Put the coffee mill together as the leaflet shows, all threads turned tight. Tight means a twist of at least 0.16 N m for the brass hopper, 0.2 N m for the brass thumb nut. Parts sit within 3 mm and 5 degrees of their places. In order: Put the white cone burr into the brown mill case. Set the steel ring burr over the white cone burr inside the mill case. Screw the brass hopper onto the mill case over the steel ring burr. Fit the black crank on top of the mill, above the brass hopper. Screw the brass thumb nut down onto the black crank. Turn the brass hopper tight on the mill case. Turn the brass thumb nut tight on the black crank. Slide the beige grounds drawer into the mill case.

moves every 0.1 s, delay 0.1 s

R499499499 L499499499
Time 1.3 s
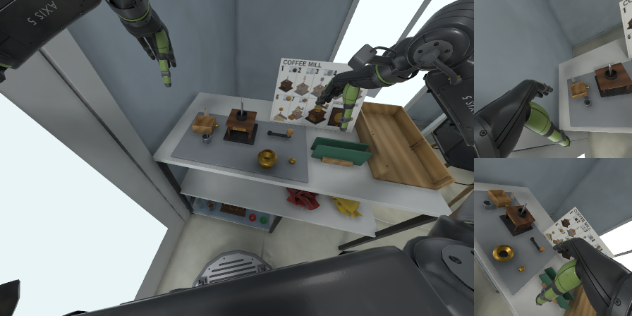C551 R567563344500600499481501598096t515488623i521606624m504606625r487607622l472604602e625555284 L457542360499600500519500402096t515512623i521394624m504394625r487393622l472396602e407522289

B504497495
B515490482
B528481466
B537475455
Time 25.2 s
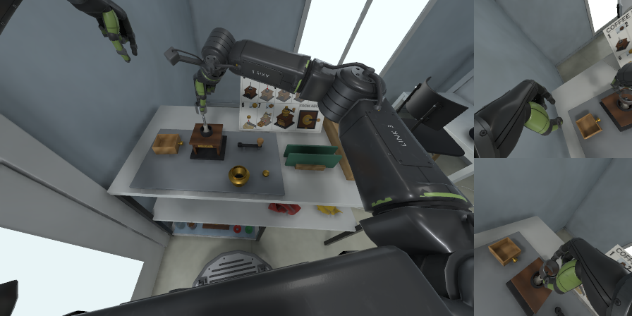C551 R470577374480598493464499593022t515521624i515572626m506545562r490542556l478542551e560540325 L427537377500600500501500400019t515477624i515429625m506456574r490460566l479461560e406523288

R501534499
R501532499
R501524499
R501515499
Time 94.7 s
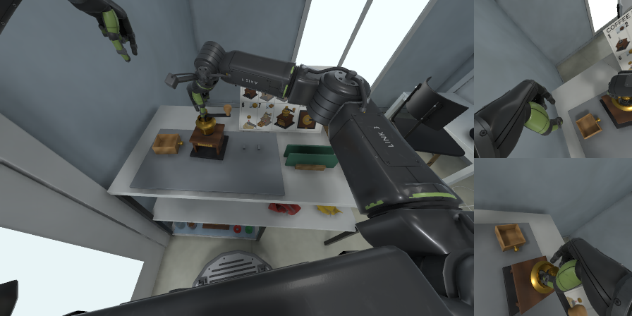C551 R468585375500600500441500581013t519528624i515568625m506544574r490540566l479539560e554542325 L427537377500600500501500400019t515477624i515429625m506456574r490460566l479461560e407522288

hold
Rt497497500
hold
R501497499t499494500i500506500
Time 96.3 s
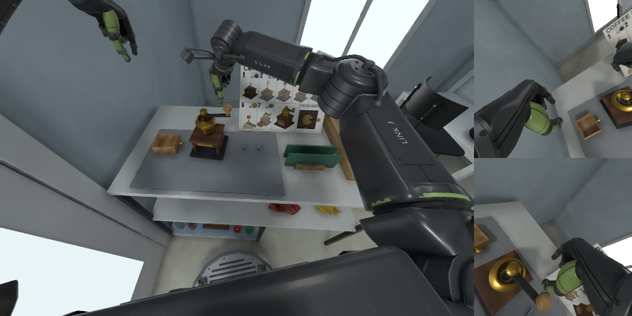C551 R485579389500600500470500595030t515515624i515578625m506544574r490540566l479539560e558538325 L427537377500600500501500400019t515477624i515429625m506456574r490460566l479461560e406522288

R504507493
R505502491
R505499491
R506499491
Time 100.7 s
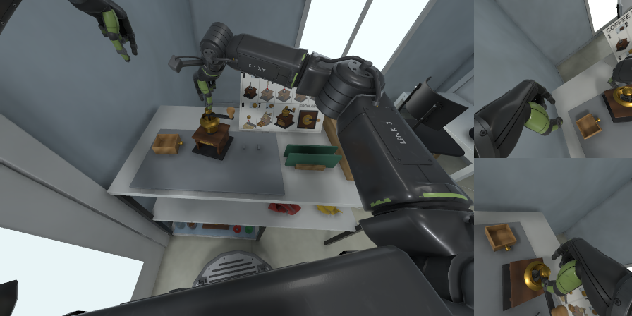C551 R474576378500600500449500586030t515515624i515578625m506543575r490540566l479539560e557537325 L427537377500600500501500400019t515477624i515429625m506456574r490460566l479461560e407522288

R526498515500518500500
R526499515500518500500
R524500514500518500500
R521501512500516500500
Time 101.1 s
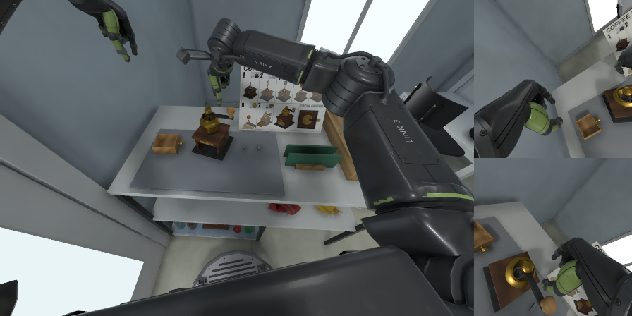C551 R485576385500600500473500596031t515515624i515578625m506543575r490540566l479539560e559535324 L427537377500600500501500400019t515477624i515429625m506456574r490460566l479461560e406522288

R515506508500511500500
R509513504500506500500
R505516500500503500500
R503514497
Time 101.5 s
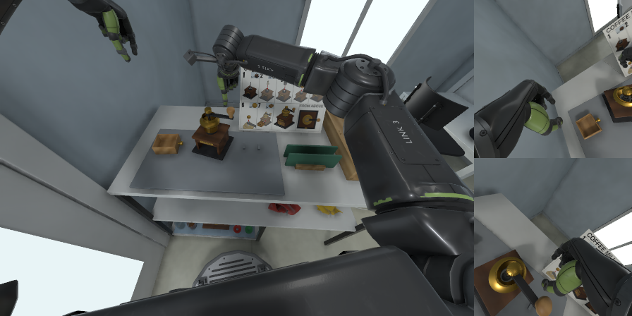C551 R490580389500600500488500599031t515515624i515578625m506543575r490540566l479539560e560536325 L427537377500600500501500400019t515477624i515429625m506456574r490460566l479461560e406522288

R502508494
R503502492
R504499491
R504498491
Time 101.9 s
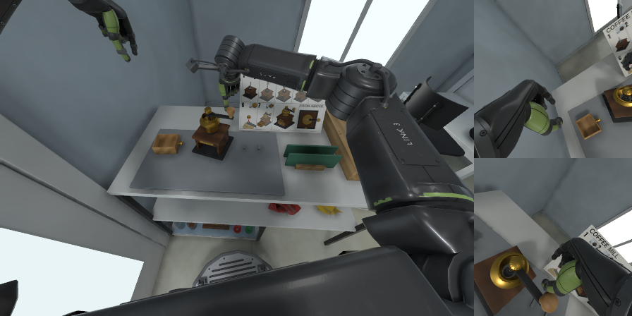C551 R491583386500600500488500599030t515515624i515578625m506543575r490540566l479539560e562538325 L427537377500600500501500400019t515477624i515429625m506456574r490460566l479461560e406522288

R504499491
R505500490t498497500
R505500489
R506500489t496492500
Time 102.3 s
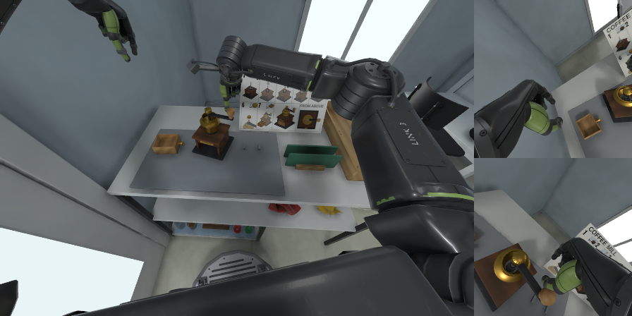C551 R492583383499600500489500599023t518522624i515578625m506543575r490540566l479539560e566537324 L427537377500600499501499400019t515477624i515429625m506456574r490460566l479461560e407522287

R507501488t495488501
R506501488t494486501
R506501487t493484501
R505501487t494482500
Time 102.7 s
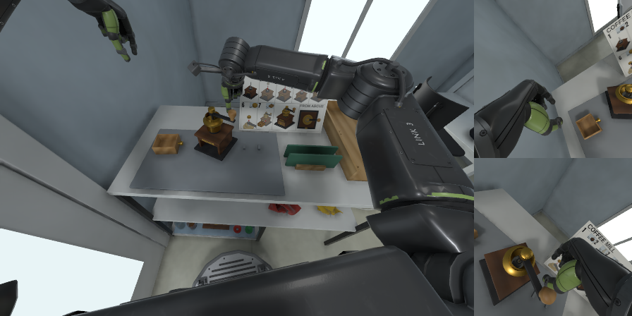C551 R494583380499600500489500599022t516524624i515578625m506543575r490540566l479539560e568537323 L427537376500600500501500400019t515477624i515429625m506456574r490460566l479461560e406522287

R505501488t495481500
R505501488t496482500
R506500489t495486499
R508500491t493491499
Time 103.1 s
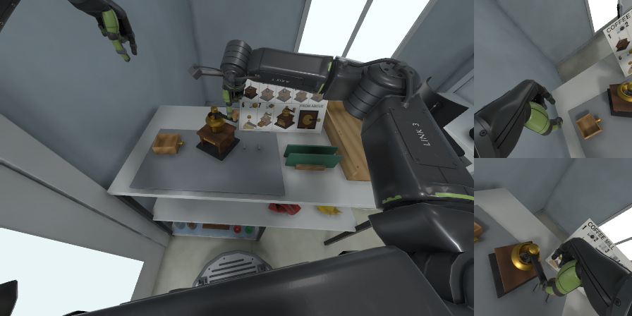C551 R495583376500600500488500599038t516508625i515578625m506543575r490540566l479539560e571537323 L427537376500600500501500400019t515477624i515429625m506456574r490460566l479461560e407522287

R506499492t496499499
R504499492t501508500
R503499491t504511501
R503499491
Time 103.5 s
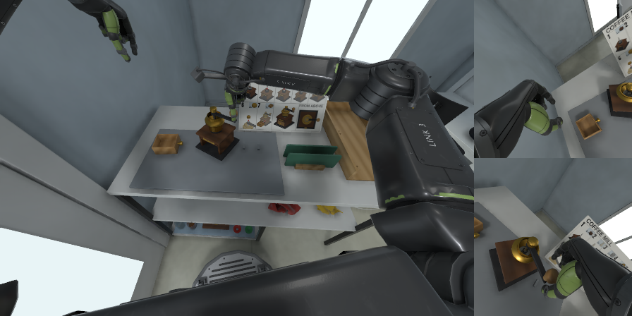C551 R497583372500600500488500599038t512508624i515578625m506543575r490540566l479539560e574537323 L427537377500600500501500400019t515477624i515429625m506456574r490460566l479461560e406522288

R503498492t502505500
R502496494
R500491501t500501500
R496486508500499500500
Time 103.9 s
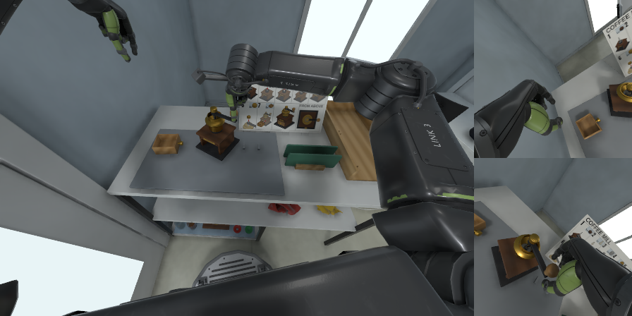C551 R498582371500600500488500599031t515515624i515578625m506543575r490540566l479539560e575536322 L427537377500600500501500400019t515477624i515429625m506456574r490460566l479461560e406522288

R491483513500497500500
R486484513500494500500t501505500i500495500
R482490509501489500500t500501500
R477496504501485500500t500499500
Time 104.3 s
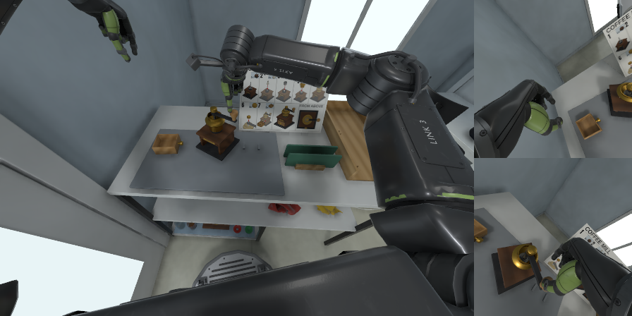C551 R493576376500600500481500598028t515517624i515575625m506543575r490540566l479539560e571534323 L427537377500600500501500400019t515477624i515429625m506456574r490460566l479461560e406522288

R475499503500483500500i500496500
R474499503500482500500t500504500i500498500m500500499
R475499503501482501500t500510499i500495499m500500497r500500498l500500498
R476499503501483501500t500506500i499499500m500500499r500500501l500499500
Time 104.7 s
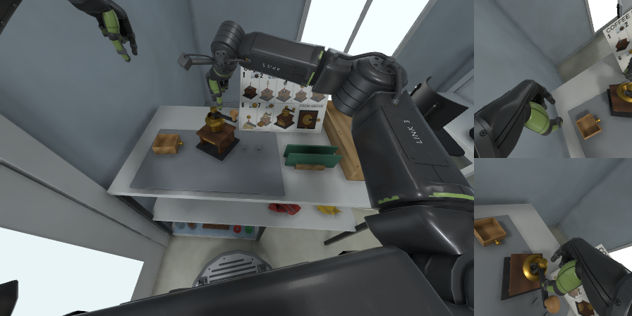C551 R482576377500600500457501590025t515517624i516571625m506543574r490540566l479539560e564535324 L427537377500600500501500400019t515477624i515429625m506456574r490460566l479461560e407522288

R482503502500487500500t500501500i499501500m500500501r500500501
R489508501500492500500t500503500i500497500m500500501r500500501
R495513500500496500500t500499500i500501500m500500501
R498516499500498501500t500504500i500497500r500500499l500501500
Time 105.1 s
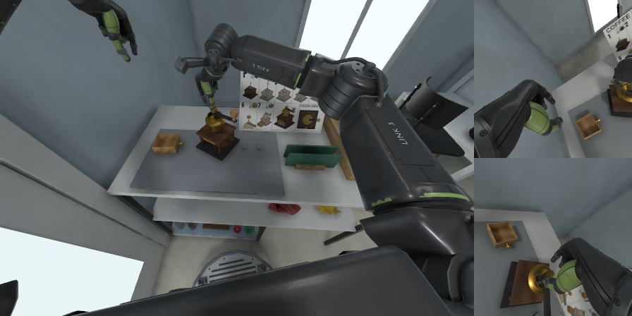C551 R475579378500600499442501581018t515523624i515569625m506543574r490540566l479538560e558539325 L427537377500600500501500400019t515477624i515429625m506456574r490460566l479461560e407522288

R500516499t500500501i500501500r500500499
R501513499501500500500t500505500i500496500m500500499
R501508499t500499500i500501501m500501500r500500501
Rr500500501
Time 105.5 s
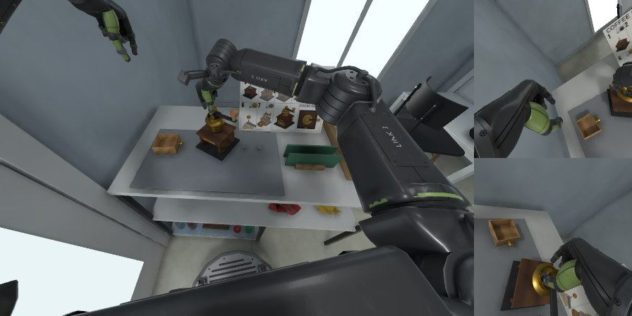C551 R474585378500600500441500581016t515525625i515568625m506543574r490540565l478539559e559541325 L427537377500600500501500400019t515477624i515429625m506456574r490460566l479461560e406522288

Ri500502500m500500501
hold
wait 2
R501489499t500494500i500506500
R502479499t500492500i500508500
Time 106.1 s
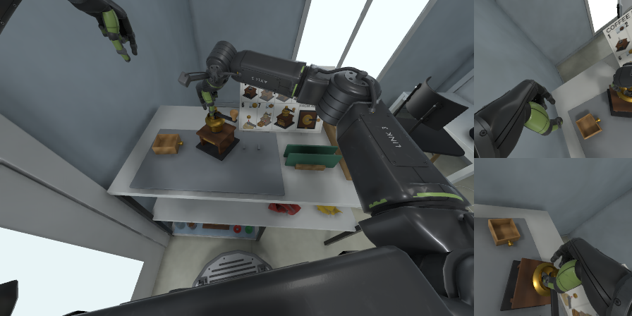C551 R475586378500600500441500581019t515523624i515570625m506543574r490540566l478539560e559542325 L427537377500600500501500400019t515477624i515429625m506456574r490460566l479461560e406522288

R504473499500502500500
R507474500500506500500
R513483503500511500500
R518494505500516500500
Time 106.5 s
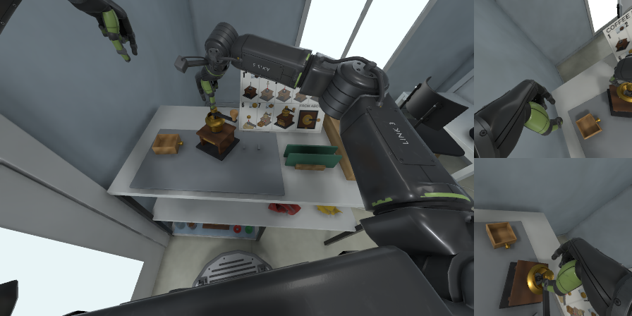C551 R476576379500600500445500583030t515516624i515578625m506543574r490540566l478539560e559537325 L427537377500600500501500400019t515477624i515429625m506456574r490460566l479461560e407522288

R521499506500518500500
R521499506500519500500
R521499506500519500500
R521498506500519500500
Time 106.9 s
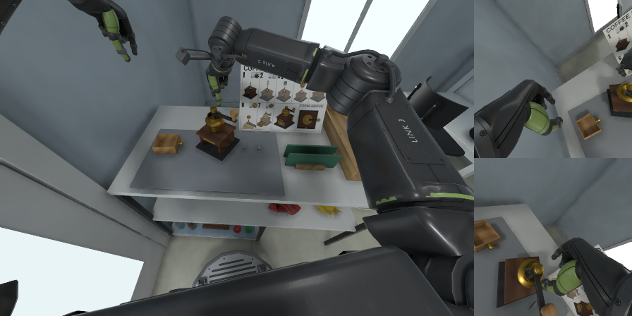C551 R484575382500600500468500595031t515515624i515578625m506543574r490540566l478539560e561534324 L427537377500600500501500400019t515477624i515429625m506456574r490460566l479461560e406522288

R521499506500519500500
R521500506500518500500
R519500505500517500500
R516501504500515500500
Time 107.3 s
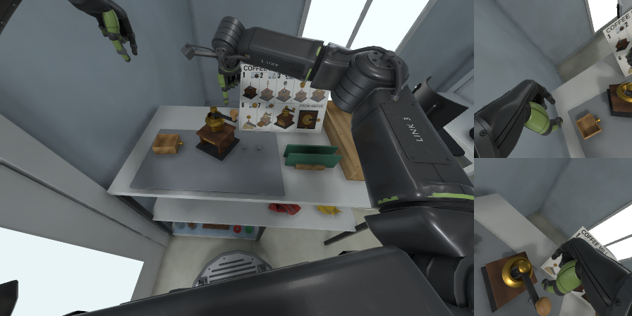C551 R493575385500600500496500600031t515515624i515578625m506543574r490540566l478539560e563533324 L427537377500600500501500400019t515477624i515429625m506456574r490460566l479461560e406522288

R511509502500510500500
R506516500500504500500
R503516498
R501511495
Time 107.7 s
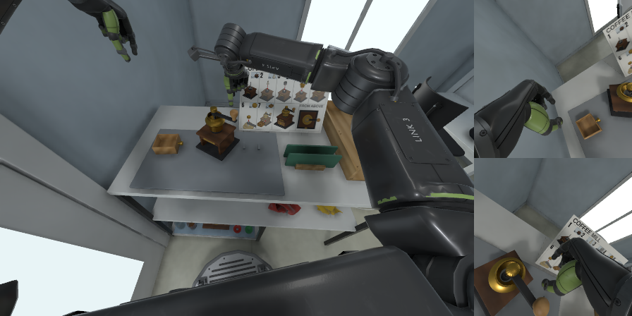C551 R498579386499600500511500599031t515515624i515578625m506543574r490540566l478539560e563534324 L427537377500600500501500400019t515477624i515429625m506456574r490460566l479461560e406522288

R501505492
R502501491
R502499490
R502498490
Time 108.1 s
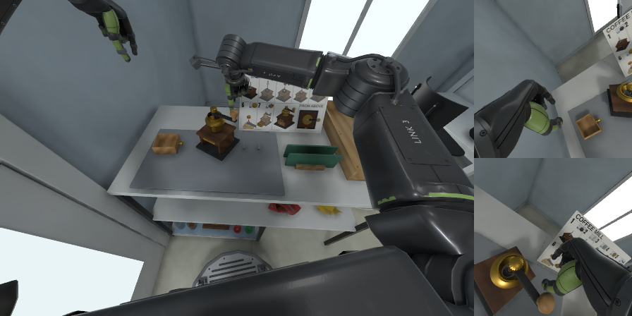C551 R498582384499600500511500599031t515515624i515578625m506543574r490540566l478539560e565535324 L427537377500600500501500400019t515477624i515429625m506456574r490460566l479461560e406522288

R502498490
R502499489
R502499488t498495500
R502499488t496491500
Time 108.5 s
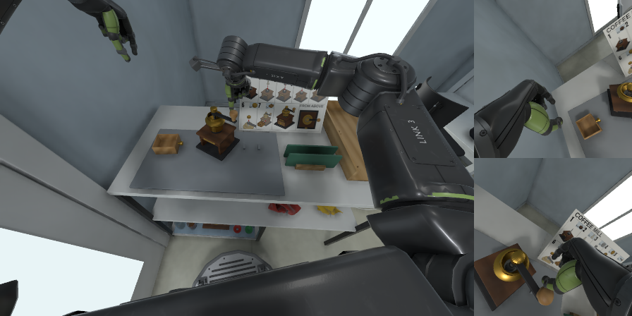C551 R499582380499600500511500599024t518522624i515578625m506543574r490540566l478539560e568535323 L427537377500600499501499400019t515477624i515429625m506456574r490460566l479461560e407522287

R503500487t495487501
R503501486t494484501
R502501486t493482501
R501501486t494480500
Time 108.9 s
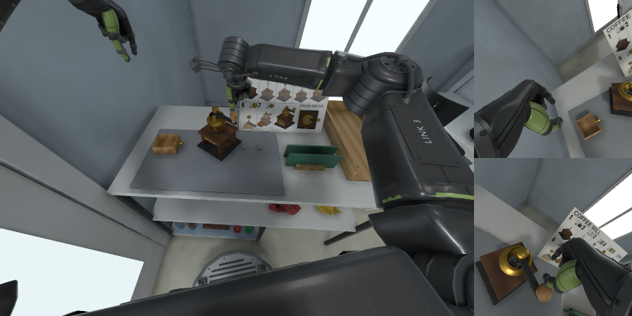C551 R499581377499600501512500599021t517525623i515578625m506543574r490540566l478539560e570534323 L427537376500600500501500400019t515477624i515429625m506456574r490460566l479461560e406522287

R501501486t495478500
R501501486t496477500
R501501485t496476500
R501501485t497476500
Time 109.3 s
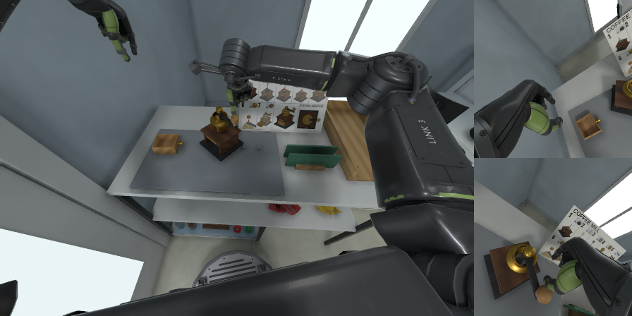C551 R500581373499600500512500599024t514522623i515578625m506543574r490540566l478539560e572534322 L427537376500600499501499400019t515477624i515429625m506456574r490460566l479461560e406522287

R500501485t498476500
R499501485
R499501485t501478499
R500501486t502479498
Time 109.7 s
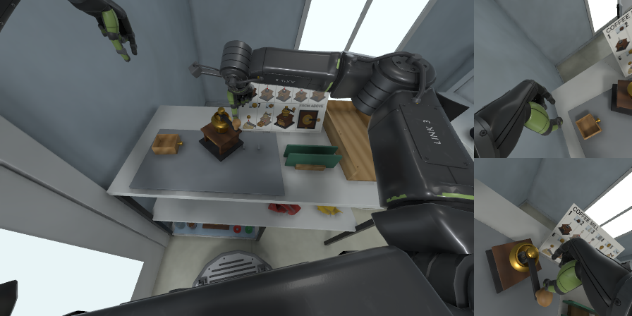C551 R501581369499600500511500599030t512516625i515578625m506543574r490540566l478539560e573533322 L427537376500600499501499400019t515477624i515429625m506456574r490460566l479461560e406522287

R499498491t502479498
R498495496t502480498
R496487504
R495482511500498500500t500487499i500495500
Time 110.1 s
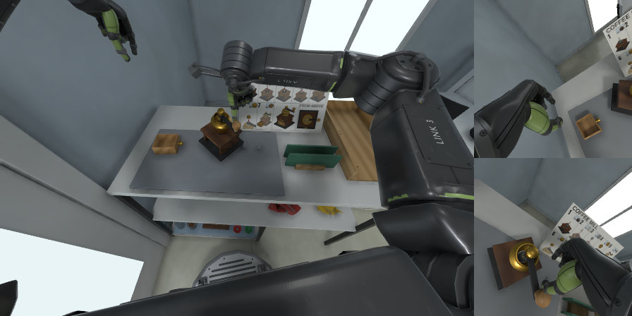C551 R501580368499600500511500599033t516513624i515578625m506543574r490540566l478539560e574533322 L427537376500600500501500400019t515477624i515429625m506456574r490460566l479461560e406522287

R492485511500493500500t499502500
R489491510500488500500i500495500
R485496509500484500500t500512501i500496500
R483499508500482500500t500511500
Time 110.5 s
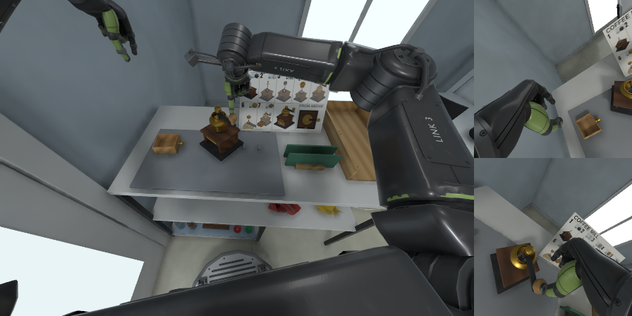C551 R497575373500600500502500600034t516510624i515573625m506543574r490540566l478539560e571531323 L427536377500600500501500400019t515477624i515429625m506456574r490460566l479461560e406522288

R483500507500482500500t500511500
R483499506501481500500t500502500i500495500m500500499r500500499
R483498505501481501500t500502500i500499500m499500500r500500499
R483498506501481501500t500502500i500497500
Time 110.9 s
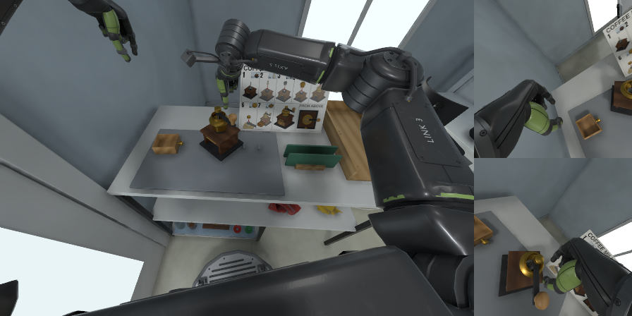C551 R490575376500600499474501597021t516521624i515570625m507543574r490540566l478539560e568533323 L427537377500600499501499400019t515477624i515429625m506456574r490460566l479461560e407522288

R484499506500482500500t500508499i500494499m500500498r500500499l501500499
R485500506500483500500t499502500i499501500m501500500r500500501l501500500
R489503505501487501500m500500501r500500501
R493507502501491501500i500504500
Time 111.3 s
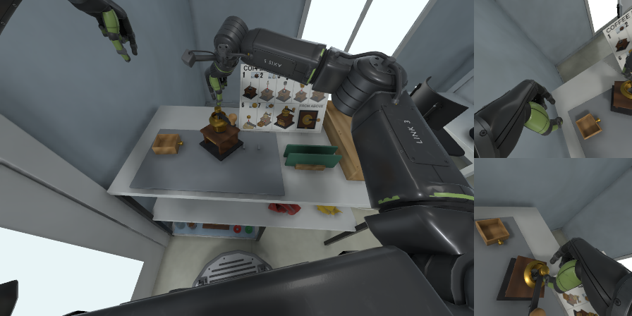C551 R482575379500600499449501586015t515525624i515566625m506543573r490540565l479539559e564535324 L427537377500600500501500400019t515477624i515429625m506456574r490460566l479461560e406522288

R497512500500495500500i500502500
R499516499
R500517499
R500514499
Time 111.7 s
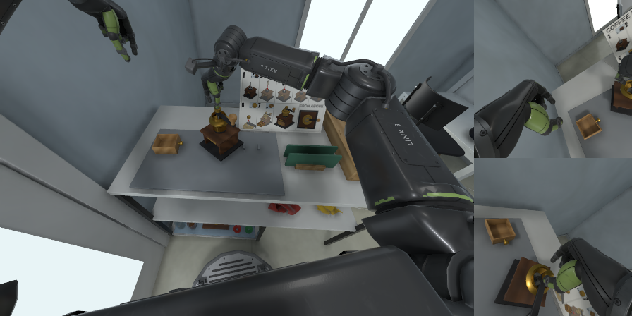C551 R480580380500600500441500581019t515523624i515570625m506543574r490540566l479539559e563539325 L427537377500600500501500400019t515477624i515429625m506456574r490460566l479461560e406522288

R501507499
Rt500501500
hold
hold
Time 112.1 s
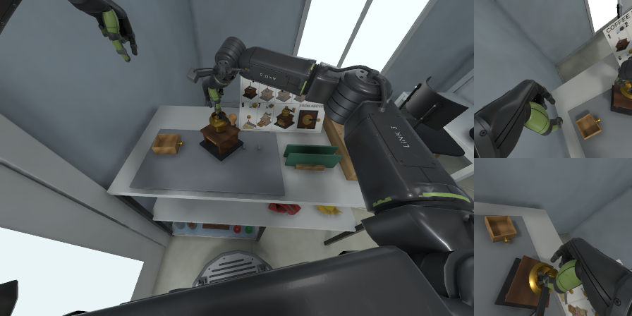C551 R480584380500600500442500581019t515523625i515570625m506543574r490540566l479539559e563541325 L427537377500600500501500400019t515477624i515429625m506456574r490460566l479461560e406522288

R501490500t500492500i500508500
R502481500t500490500
R504479500500504500500t500491499
R507483501500510500500t500497500
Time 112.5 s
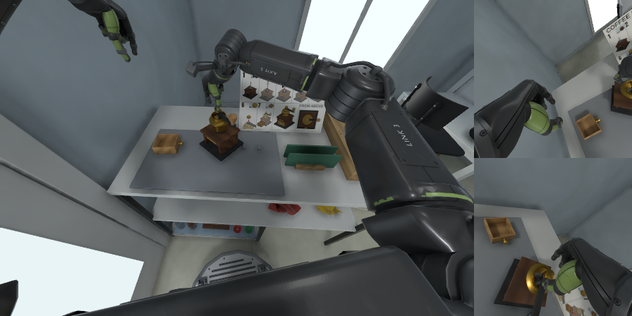C551 R480579380500600500442500582030t515515625i515577625m506543574r490540566l479539559e563539325 L427537377500600500501500400019t515477624i515429625m506456574r490460566l479461560e407522288

R511490502500515500500t500501500
R514496503500517500500
R515499504500518500500
R515499505500519500500
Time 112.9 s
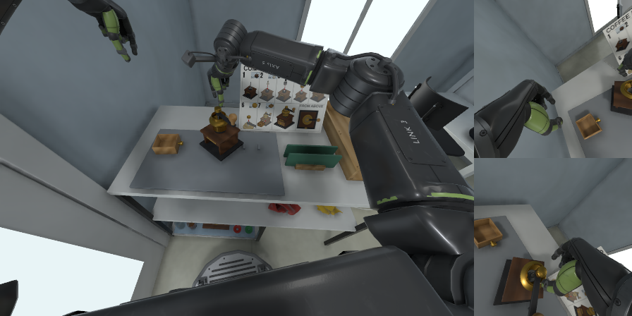C551 R485576382500600500462500593031t515515624i515578625m506543574r490540566l479539559e563536324 L427537377500600500501500400019t515477624i515429625m506456574r490460566l479461560e407522288

R515499504500519500500
R515499503500519500500
R515499504500519500500
R514499504500519500500
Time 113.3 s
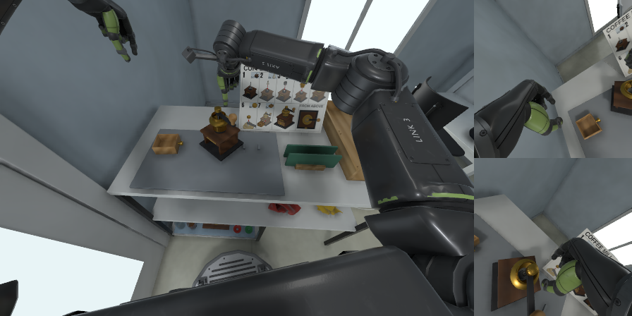C551 R491576384499600500490500600031t515515624i515578625m506543574r490540566l479539559e563534324 L427537377500600500501500400019t515477624i515429625m506456574r490460566l479461560e406522288

R514499504500519500500
R514499504500519499500
R513500503500517499500
R511503502500514500500
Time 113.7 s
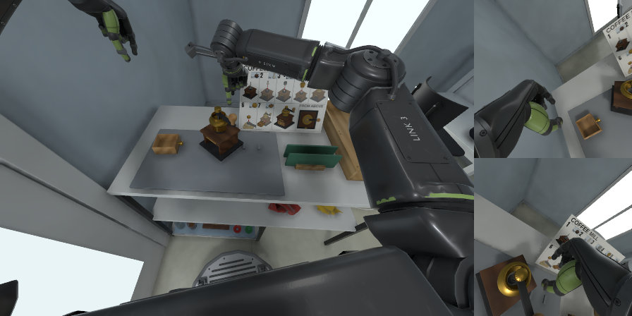C551 R498576387500600500522500598031t515515624i515578625m506543574r490540566l479539559e560532324 L427537377500600500501500400019t515477624i515429625m506456574r490460566l479461560e406522288

R508510501500509500500
R504517500500504500500
R502515497
R501510494
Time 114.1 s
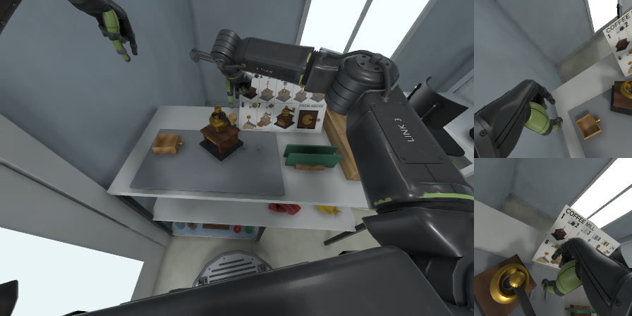C551 R500582387500600500530500595031t515515624i515578625m506543574r490540566l479539559e560534324 L427537377500600500501500400019t515477624i515429625m506456574r490460566l479461560e406522288

R501504492
R502500490
R502498490
R501498490
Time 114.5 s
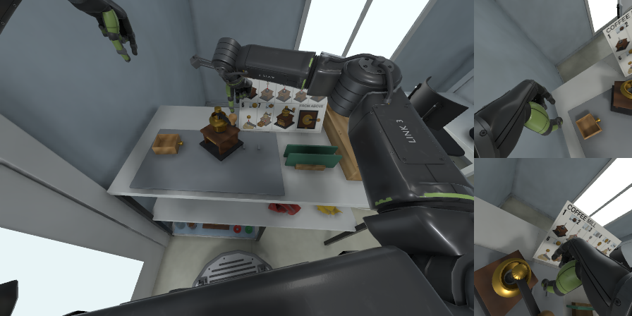C551 R500584384500600500530500596031t515515624i515578625m506543574r490540566l479539559e563535324 L427537377500600500501500400019t515477624i515429625m506456574r490460566l479461560e406522288

R501499490
R501499490
R501499490
R501499490
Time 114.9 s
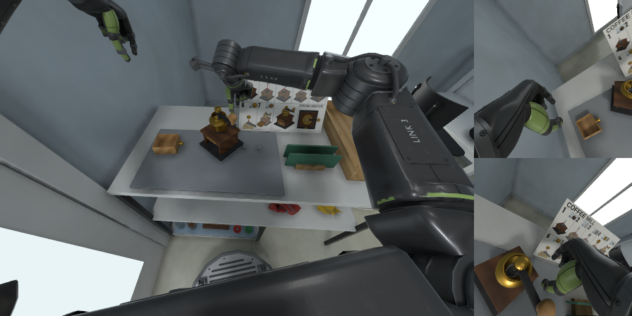C551 R500584380500600500530500595031t515515624i515578625m506543574r490540566l479539559e564535324 L427537377500600500501500400019t515477624i515429625m506456574r490460566l479461560e406522288

R501499490
R501498490
R502499490
R502500489
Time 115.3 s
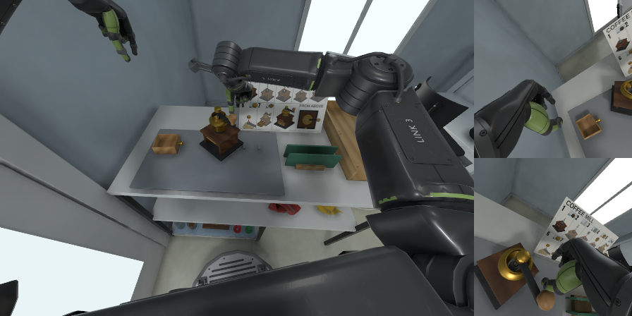C551 R501583377499600500530500595027t517518624i515578625m506543574r490540566l479539559e566534324 L427537377500600500501500400019t515477624i515429625m506456574r490460566l479461560e407522288

R502500488t497495500
R501501487t496492500
R501501486t494488500
R501502485t493485501
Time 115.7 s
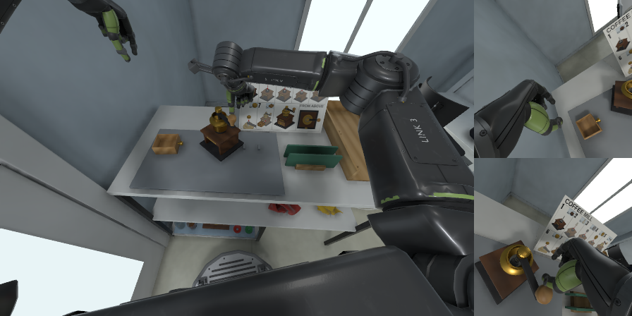C551 R501583372499600500531500595020t519526623i515578625m506543574r490540566l479539559e568533323 L427537376500600499501499400019t515477624i515429625m506456574r490460566l479461560e406522287

R501502485t493482501e501505501
R500502485t493480501
R499502485t494478500
R499502485t495477500
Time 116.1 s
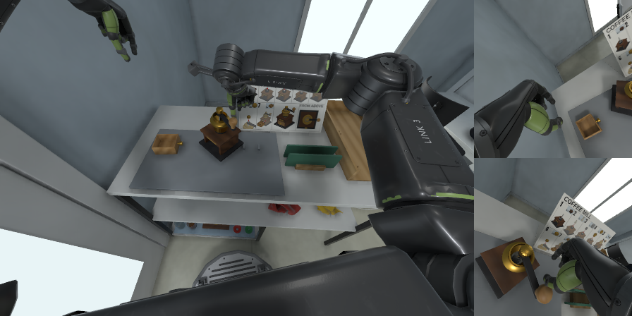C551 R502583369499600500531500595021t515524624i515578625m506543574r490540566l479539559e569534323 L427537376500600499501499400019t515477624i515429625m506456574r490460566l479461560e406522287

R499502484t496476499
R499502485t496477499
R499502485t497479499
R499502487
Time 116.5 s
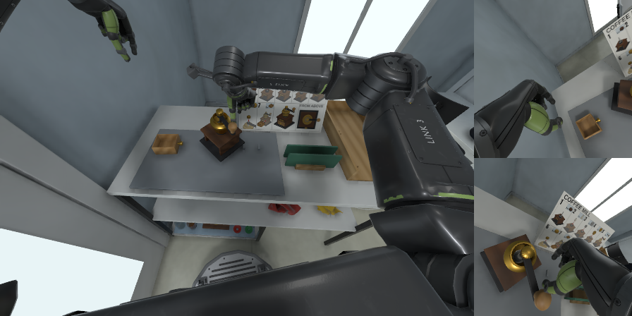C551 R502583365499600500530500595033t513513624i515578625m506543574r490540566l479539559e570534323 L427537376500600500501500400019t515477624i515429625m506456574r490460566l479461560e406522287

R500498493t498486499
R499492502t500490499
R498484513501499500500t503505500
R497481520501497500500t504506501i500495500
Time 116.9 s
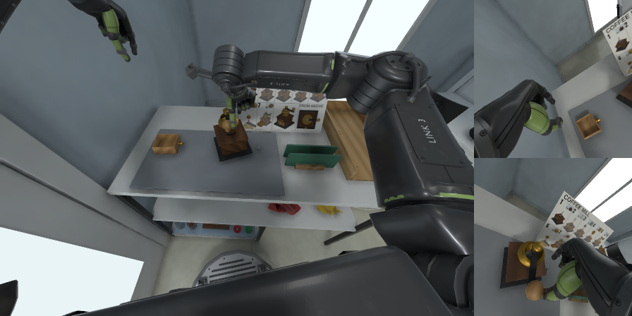C551 R502581365500600500530500596047t511499623i515578625m506543574r490540566l479539559e570533323 L427536377500600500501500400019t515477624i515429625m506456574r490460566l479461560e406522288

R494486517501492500500t504513501
R491494511500487500500t502513500i500495500
R490498507500483500500t501511500i500496500
R489498506501481500500t501510500
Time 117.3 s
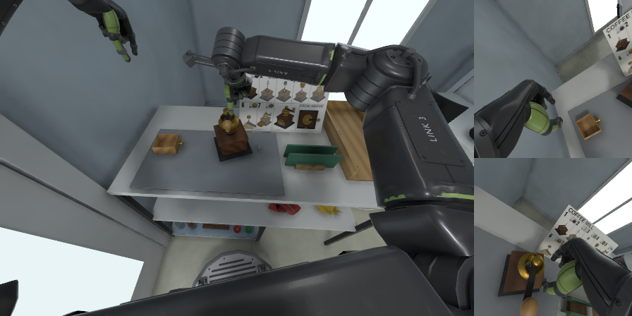C551 R498576372500600500512500599028t515515624i515573625m506543574r490540566l479539559e569532323 L427537377500600499501499400019t515477624i515429625m506456574r490460566l479461560e407522288

R489499506501481500500t501500500i500497500
R489499507500481500500t500504500i500492499m500500498r500500498l500500499
R488499507500481500500t500504500i500499500m500501500r499500500l500499500
R488499507501481500500r500500501
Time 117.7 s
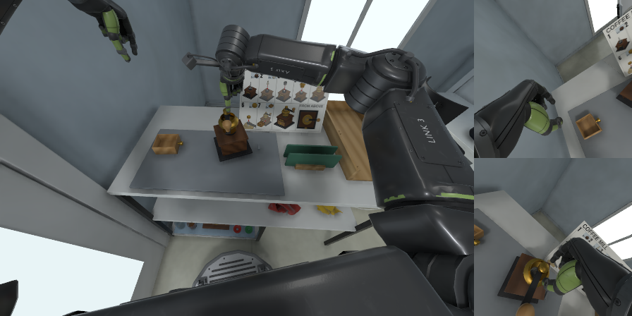C551 R493576375500600500487500599021t515519624i516567625m506543573r490540565l479539559e569533323 L427537377500600500501500400019t515477624i515429625m506456574r490460566l479461560e406522288

R488499506501481501500t500502500i500501500m500500501r500500501
R489499506500481501500t499502500i499501500
R489499506500481500500
R490498506501482500500t500501500l500501500
